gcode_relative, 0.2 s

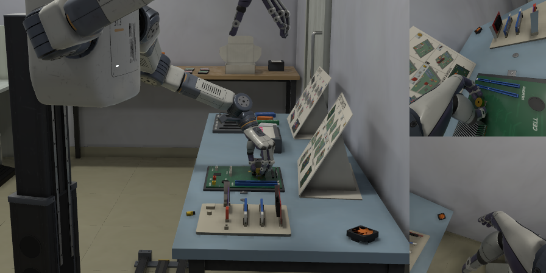R 451 17 1336, 0 0 -100, 100 0 0, 96, tips 15 -12 123, 21 106 124, 4 106 125, -13 107 122, -28 104 102. L 340 585 849, 0 0 -100, -87 50 0, 26, tips 16 -27 124, 23 -67 126, 6 -67 125, -10 -42 59, -22 -41 54. Base. Camera 749 -1410 1431, -28 93 -23, 96 29 0

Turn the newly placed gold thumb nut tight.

T2 G91 G1 X0.0 Y0.0 Z0.0 A0.0 B0.0 C0.0 S25.0
T2 M100 (thumb) -0.5 -1.0 0.0
T2 M100 (index) 0.0 0.4 -0.9
T2 M100 (middle) -0.2 0.9 -0.3
T2 M100 (ring) 0.0 -0.8 0.9
T2 M100 (little) -0.1 -0.1 1.4
